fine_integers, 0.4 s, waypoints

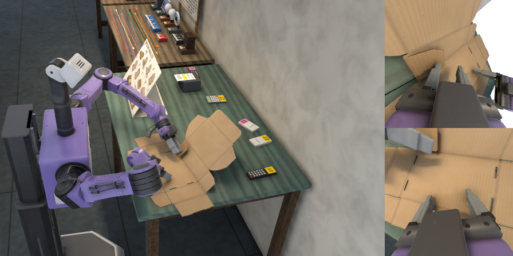R 425 9 21, 53 38 -76, 59 -81 0, 80. L 517 117 47, 37 -70 -61, -53 -70 48, 40. Base. Camera 177 -1279 1229, 23 78 -59, 97 -23 7
42455,924,2088,-26236,-8549,-9753,7997,51690,11695,4701,22917,-4987,7453,4010,0,0,0

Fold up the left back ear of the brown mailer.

42586,1044,1292,-26344,-8554,-9577,8000,48543,16153,7288,21748,-4141,4491,4012,3,0,8
